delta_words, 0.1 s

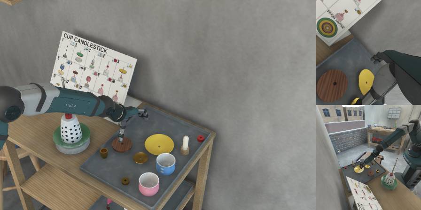R -70 1011 1065, 17 98 -2, 59 -9 80, 96, tips 15 -24 116, 21 117 117, 4 117 119. Base. Camera 1121, 2 64 77, 100 -3 0

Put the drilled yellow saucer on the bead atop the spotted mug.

R right 60 down 24 tipnear 5 ccw 6 tipright 6t500500500i500501500m500501500
